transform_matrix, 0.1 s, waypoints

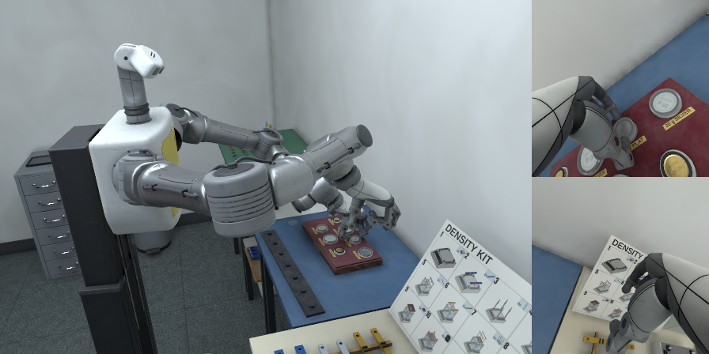R 621 -266 293, 0 0 -100, 99 -11 0, 30, tips 14 19 122, 16 83 123, 7 47 80, -11 43 71. L 673 92 45, 2 2 -100, -99 -15 -3, 17, tips 16 -28 123, 18 -74 124, 7 -48 72, -11 -45 63. Base. Camera 335 -1167 851, 4 91 -40, 100 -7 -6
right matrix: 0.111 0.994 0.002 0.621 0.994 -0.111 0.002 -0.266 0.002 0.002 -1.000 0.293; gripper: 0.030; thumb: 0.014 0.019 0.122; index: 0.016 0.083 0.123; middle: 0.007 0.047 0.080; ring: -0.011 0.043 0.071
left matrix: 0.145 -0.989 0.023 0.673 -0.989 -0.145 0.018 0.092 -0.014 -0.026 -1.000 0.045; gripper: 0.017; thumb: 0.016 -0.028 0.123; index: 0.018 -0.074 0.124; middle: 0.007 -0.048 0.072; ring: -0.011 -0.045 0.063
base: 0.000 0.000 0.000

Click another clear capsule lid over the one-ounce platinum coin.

right matrix: 0.111 0.994 0.002 0.621 0.994 -0.111 0.001 -0.266 0.001 0.002 -1.000 0.293; thumb: 0.014 0.017 0.123; index: 0.016 0.082 0.123; middle: 0.007 0.047 0.079
left matrix: 0.145 -0.989 0.015 0.673 -0.989 -0.145 0.015 0.092 -0.013 -0.017 -1.000 0.041; gripper: 0.003; thumb: 0.016 -0.032 0.121; index: 0.019 -0.068 0.122; middle: 0.007 -0.048 0.071; ring: -0.011 -0.045 0.064
